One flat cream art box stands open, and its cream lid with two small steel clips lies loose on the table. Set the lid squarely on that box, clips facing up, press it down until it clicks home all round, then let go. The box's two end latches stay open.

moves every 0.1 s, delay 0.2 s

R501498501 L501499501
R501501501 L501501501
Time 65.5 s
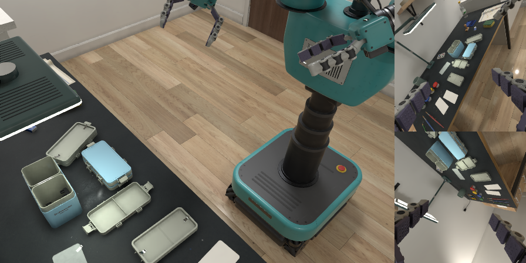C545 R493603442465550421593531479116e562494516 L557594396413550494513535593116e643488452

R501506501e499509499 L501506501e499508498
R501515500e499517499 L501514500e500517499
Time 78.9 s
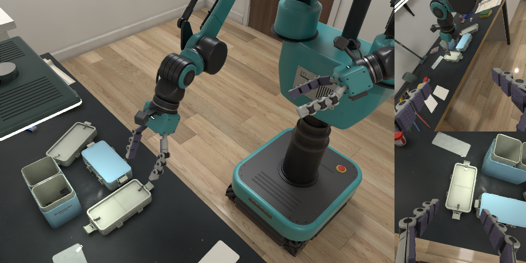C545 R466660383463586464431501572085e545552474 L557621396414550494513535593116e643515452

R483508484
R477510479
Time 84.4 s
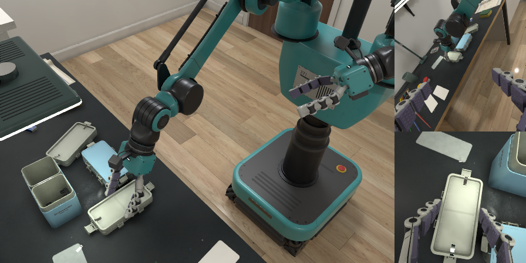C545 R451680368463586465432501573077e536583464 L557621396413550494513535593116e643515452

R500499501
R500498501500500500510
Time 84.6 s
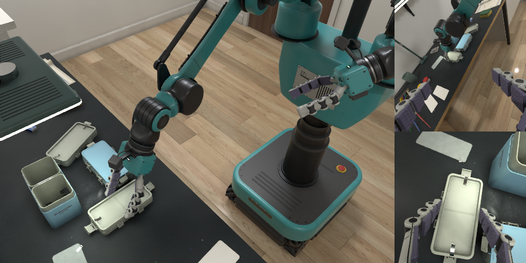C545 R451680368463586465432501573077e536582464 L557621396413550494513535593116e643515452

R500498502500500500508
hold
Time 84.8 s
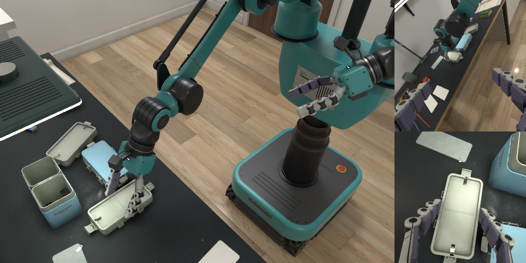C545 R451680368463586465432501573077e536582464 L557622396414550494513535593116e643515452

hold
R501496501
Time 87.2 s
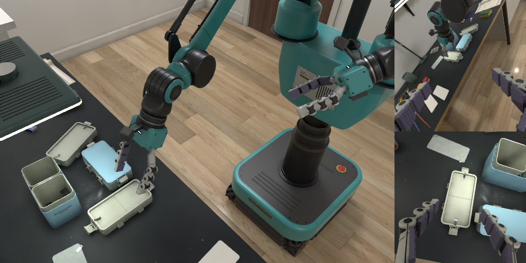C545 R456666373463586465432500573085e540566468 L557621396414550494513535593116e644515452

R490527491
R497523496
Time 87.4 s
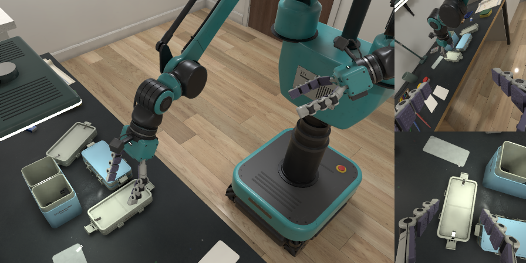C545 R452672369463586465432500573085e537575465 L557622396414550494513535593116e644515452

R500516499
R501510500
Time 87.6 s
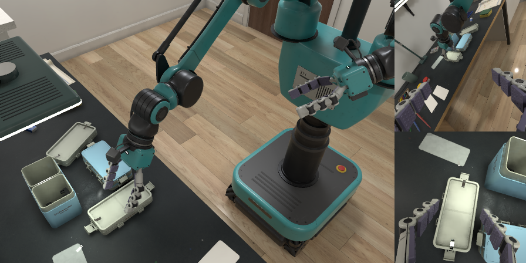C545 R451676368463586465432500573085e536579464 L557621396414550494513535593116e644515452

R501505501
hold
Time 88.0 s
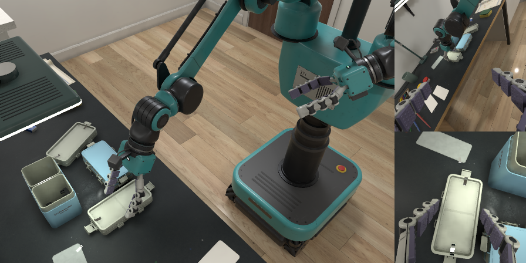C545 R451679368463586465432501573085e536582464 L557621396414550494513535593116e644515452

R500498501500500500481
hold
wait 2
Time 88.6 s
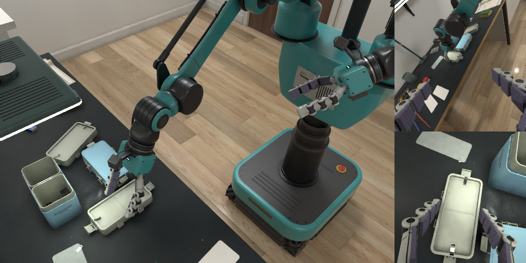C545 R451679368463586465432500573077e536582464 L557621396413550494513535593116e644515452

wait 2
R500495501
R500492501
R500490501
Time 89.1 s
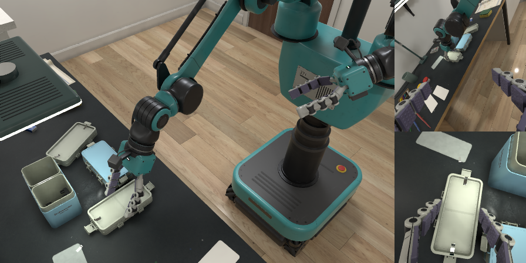C545 R451679368463586465432500573077e536582464 L557621396413550494513535593116e644515452

R501490502500500499500
hold
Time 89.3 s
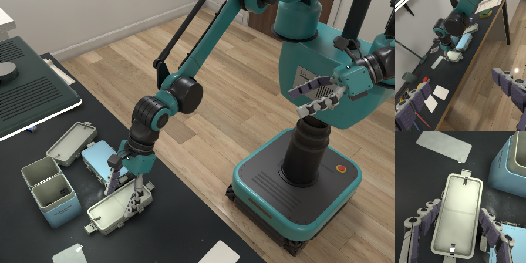C545 R451678368463586465432500573077e536581464 L557621396414550494513535593116e644515452

R500495501
hold
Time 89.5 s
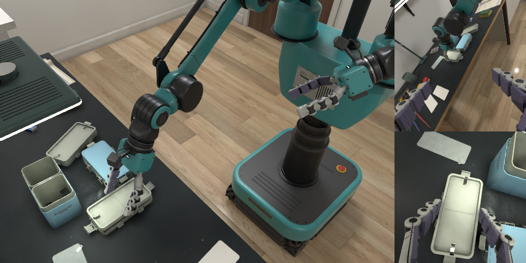C545 R451677368463586465432501573077e536580464 L557621396413550494513535593116e644515452

hold
hold
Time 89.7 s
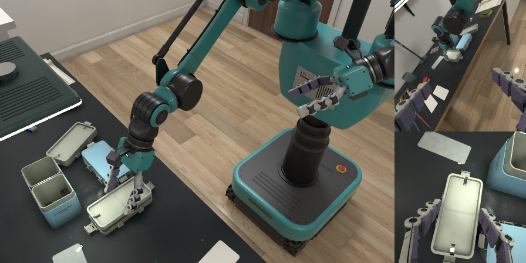C545 R451676368464586465432501573077e536580464 L557621396413550494513535593116e644515452

R500502500500500502500
R499505500500500504500
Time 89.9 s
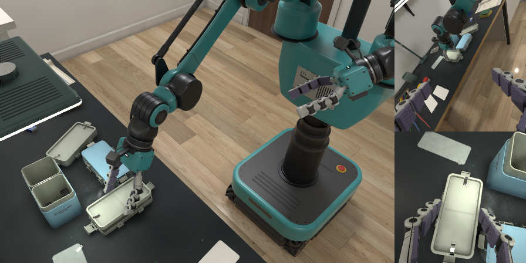C545 R451676368464586465432501573077e536580464 L557621396414550494513535593116e644515452

R499506500500500504500
R500504500
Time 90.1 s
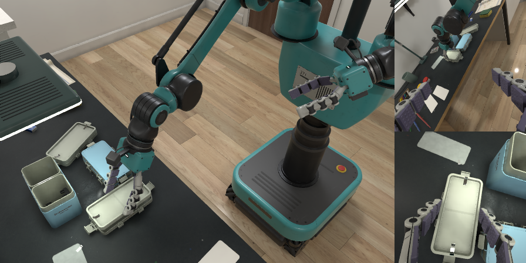C545 R450677368462586465432500573077e536581464 L557621396414550494513535593116e644515452

R501502500499500501500
R502500500499500499500
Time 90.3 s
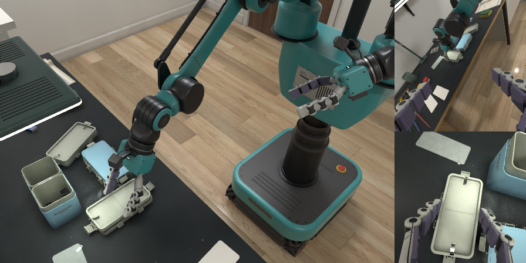C545 R450679368460585465432498573077e537581464 L557621396414550494513535593116e644515452

R502499500498500499500
R501499500498500498500
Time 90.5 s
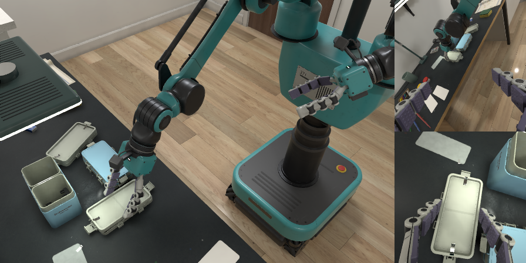C545 R451679368461585465432499573077e537581464 L557621396413550494513535593116e644515452

R501499500
R501499501
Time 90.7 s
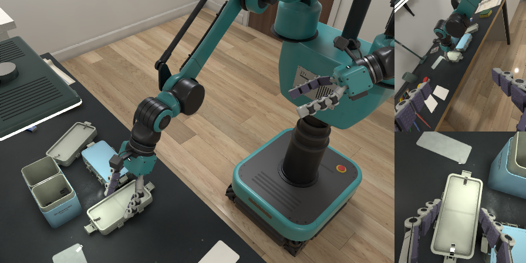C545 R451679368461585464432500573077e536581464 L557621396413550494513535593116e644515452

R501500501500500499500
R501500501501500499500
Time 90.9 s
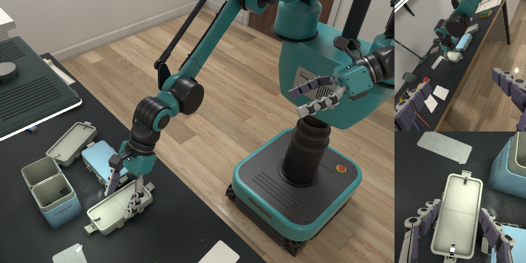C545 R451679368462585463432501573077e536581464 L557621396413550494513535593116e644515452

hold
hold
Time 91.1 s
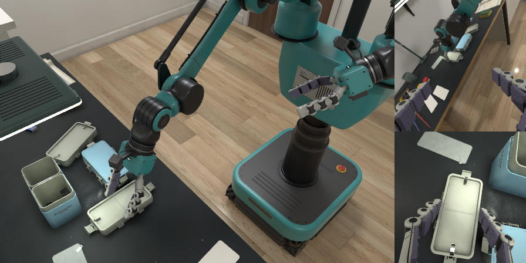C545 R451679368463585464432501573077e536582464 L557621396413550494513535593116e643515452

hold
R500501501
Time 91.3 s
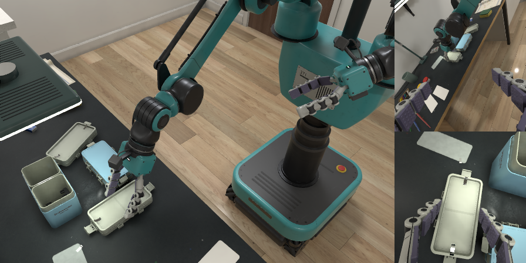C545 R451679368463585464432501573077e536582464 L557621396413550494513535593116e643515452

R500502501500500501500
hold
R499502502501500501500
hold
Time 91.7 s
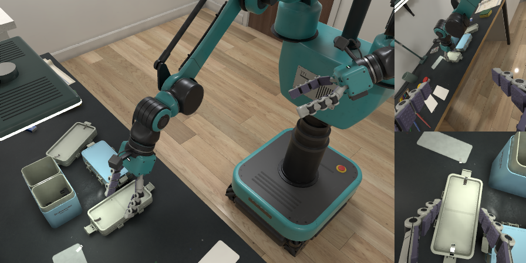C545 R451679368462585464432501573077e536582464 L557621396413550494513535593116e643515452

hold
hold
R498502502501500500500
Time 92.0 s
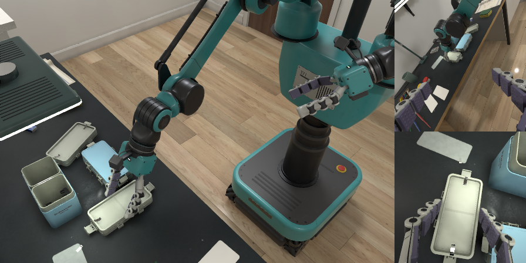C545 R451679368462585464432500573077e536582464 L557621396413550494513535593116e643515452

R498503503
R498503503502500500500
R498503503
R498503503
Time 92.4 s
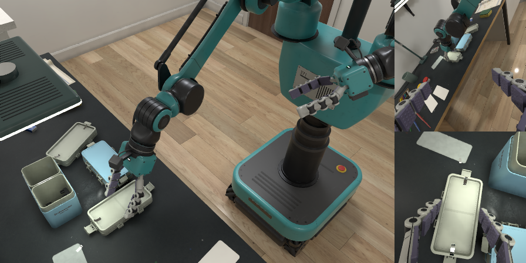C545 R451679368462585464432500573077e536582464 L557621396413550494513535593116e643515452

hold
hold
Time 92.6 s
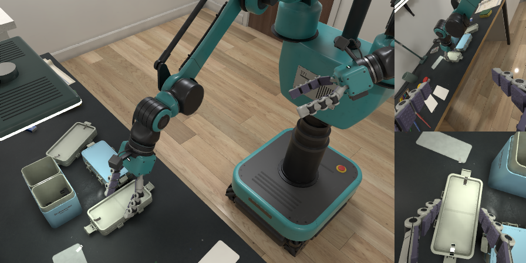C545 R451679368462586465432500573077e536582464 L557621396413550494513535593116e643515452

R499501502500500500500
R500500502
R501499501499500500500
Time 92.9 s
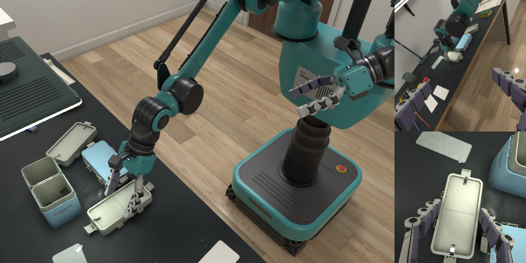C545 R451679368462586465432500573077e536582464 L557621396413550494513535593116e643515452

R502499501499499500500
R502500501
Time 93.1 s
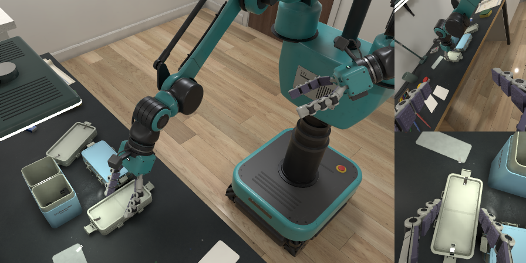C545 R451679368462586464432501573077e536582464 L557622396413550494513535593116e643515452

hold
hold
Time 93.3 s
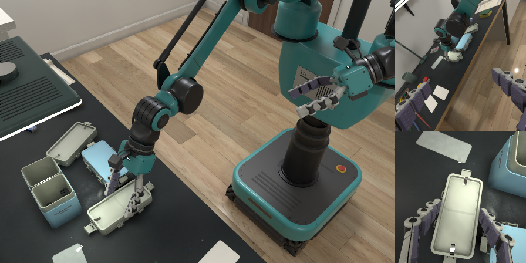C545 R451679368463585464431501573077e536581464 L557621396413550494513535593116e643515452

hold
R500502501
R500503501
hold
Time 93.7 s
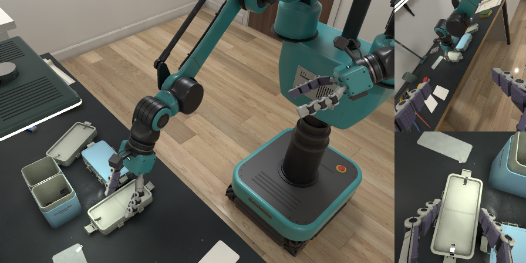C545 R451679368463585464431501573077e536581464 L557621396413550494513535593116e643515452

hold
R500504500
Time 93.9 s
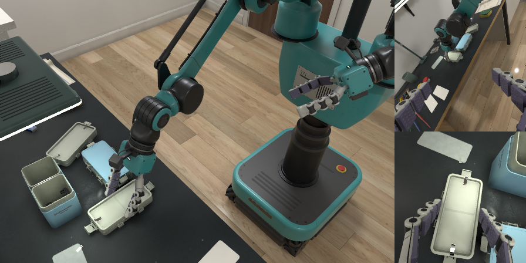C545 R451679368462585463431501573077e536582464 L557621396413550494513535593116e643515452

R500505500
hold
hold
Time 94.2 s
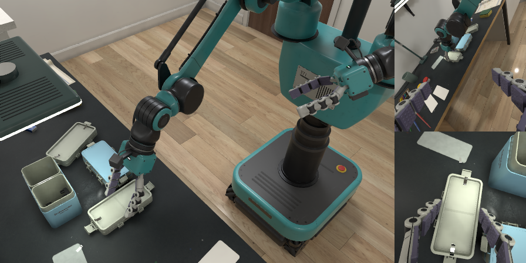C545 R451680368462585463431501573077e536582464 L557621396413550494513535593116e643515452

R500504500
R500502501
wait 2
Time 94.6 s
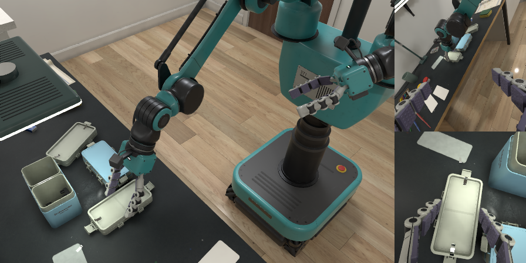C545 R451680368462585463431501573077e536582464 L557621396413550494513535593116e643515452

hold
R500501501
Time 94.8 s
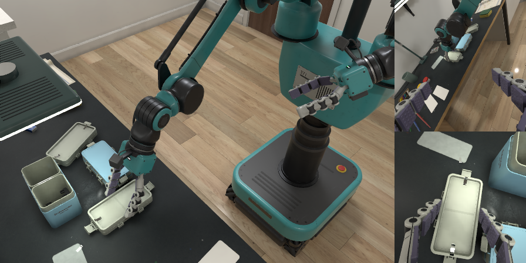C545 R451680368462585463431501573077e536581464 L557621396413550494513535593116e643515452

R500500501
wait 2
R500499501
R500499501500500500500
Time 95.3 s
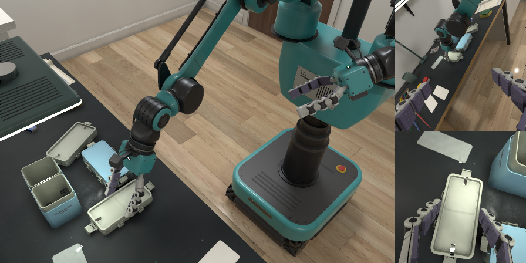C545 R451680368463585463431501573077e536581464 L557621396413550494513535593116e643515452

hold
hold
R501498501
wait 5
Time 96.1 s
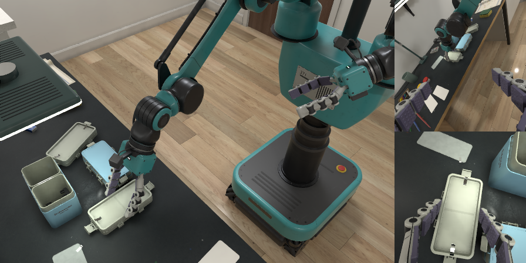C545 R451680368463585463431501573077e536581464 L557621396414550494513535593116e644515452

hold
hold
R501498501500500500510
R501498501500500500508
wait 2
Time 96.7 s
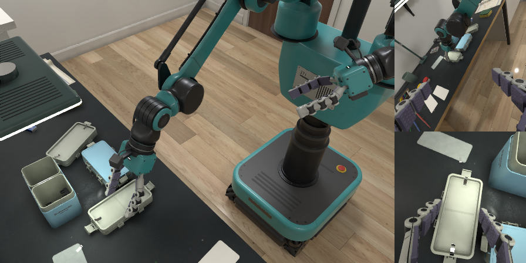C545 R451680368463585463431501573080e536581464 L557621396414550494513535593116e644515452

hold
hold
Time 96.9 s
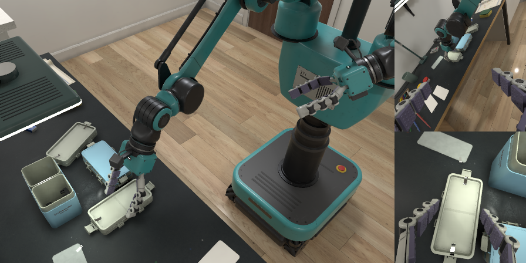C545 R451680368463585463431501573085e536581464 L557621396413550494513535593116e644515452

R502489502
R503480503
R504479504
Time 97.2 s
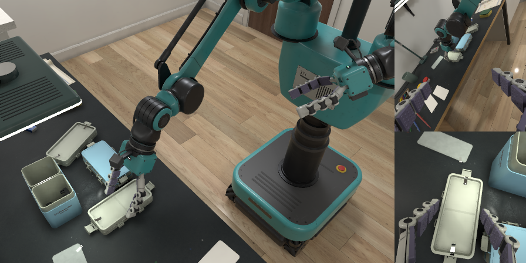C545 R451679368463585463431501573085e536580464 L557622396414550494513535593116e644515452

R504485504501500500500
hold
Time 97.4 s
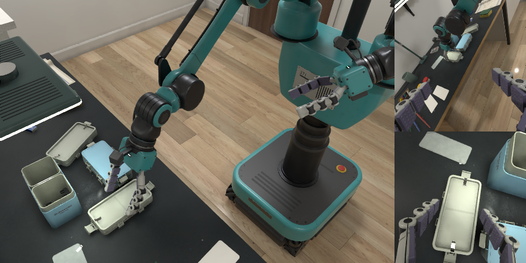C545 R452675369463585463431501573085e537577465 L557621396413550494513535593116e644515452

hold
hold
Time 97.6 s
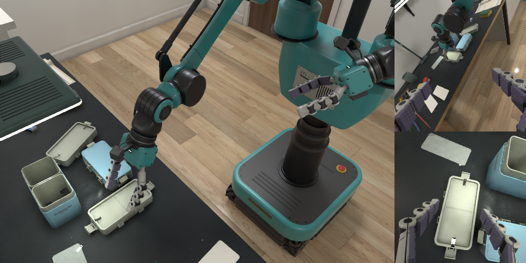C545 R452674369463585464431500573085e537575465 L557621396413550494513535593116e644515452

R500498501500500500460
R500498501500500500460
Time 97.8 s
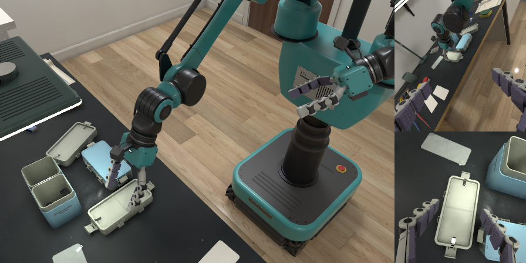C545 R452674369463586464431500573085e537575465 L557622396414550494513535593116e643515452

R500498501500500500460
R501498501500500500460
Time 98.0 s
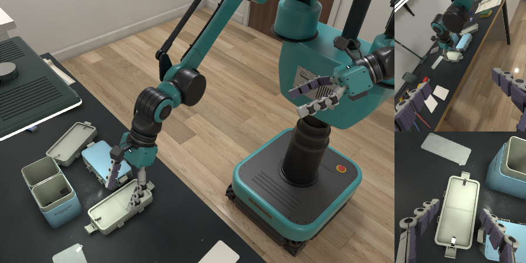C545 R452674369463586464431500573068e537575465 L557621396413550494513535593116e644515452

R501498501500500500460
R501498501500500500469
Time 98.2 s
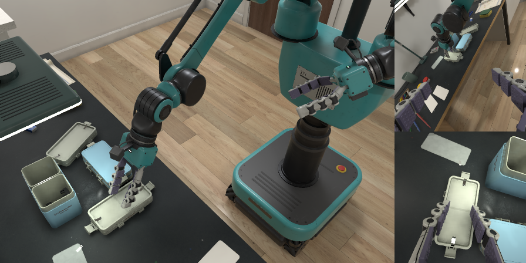C545 R452674369463586464431500573030e537575465 L557621396414550494513535593116e644515452

hold
hold
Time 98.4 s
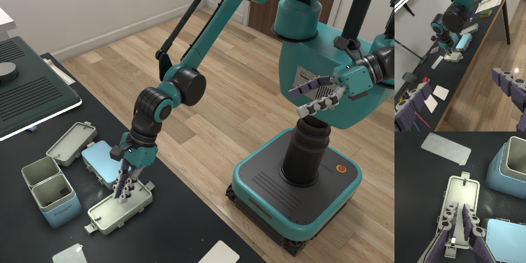C545 R453674369463586464431500573000e537575465 L557621396413550494513535593116e644515452

R500499501
R500504501
R500509501
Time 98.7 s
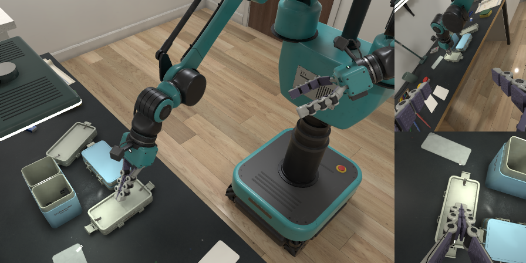C545 R452674369463586464431500573000e537575465 L557621396413550494513535593116e644515452

R500511501
R500510501
